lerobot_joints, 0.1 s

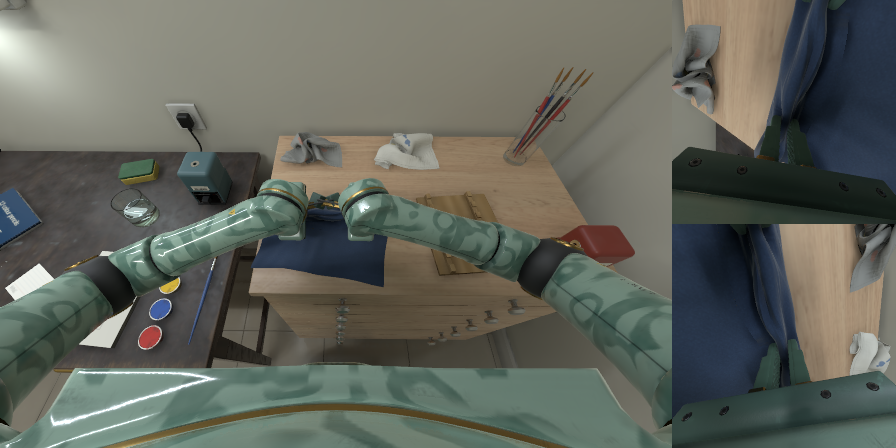R joints 51 20 -72 110 56 -115 22, 475 -47 850, 53 0 -85, 85 0 53, 13. L joints 46 25 -65 114 52 -113 14, 479 85 849, 54 -1 -84, -84 1 -54, 11. Torso joints 318. Base. Head 0 58. Camera 143 0 1339, 53 0 -85, 0 -100 0
{"right_j1.pos": 51.4, "right_j2.pos": 20.0, "right_j3.pos": -71.7, "right_j4.pos": 109.9, "right_j5.pos": 55.8, "right_j6.pos": -115.4, "right_j7.pos": 21.9, "right_grip.pos": 11, "left_j1.pos": 45.9, "left_j2.pos": 25.2, "left_j3.pos": -65.1, "left_j4.pos": 113.8, "left_j5.pos": 52.4, "left_j6.pos": -112.8, "left_j7.pos": 14.0, "left_grip.pos": 10, "t1.pos": 317.6, "forward.pos": 0.0, "left.pos": 0.0, "turn_left.pos": 0.0, "pan.pos": 0.0, "tilt.pos": 58.0}

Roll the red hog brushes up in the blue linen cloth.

{"right_j1.pos": 51.8, "right_j2.pos": 19.4, "right_j3.pos": -70.9, "right_j4.pos": 109.3, "right_j5.pos": 59.1, "right_j6.pos": -117.4, "right_j7.pos": 22.1, "right_grip.pos": 25, "left_j1.pos": 46.2, "left_j2.pos": 24.8, "left_j3.pos": -64.2, "left_j4.pos": 113.4, "left_j5.pos": 55.6, "left_j6.pos": -114.5, "left_j7.pos": 14.1, "left_grip.pos": 25, "t1.pos": 317.6, "forward.pos": 0.0, "left.pos": -0.2, "turn_left.pos": 0.0, "pan.pos": 0.0, "tilt.pos": 58.0}
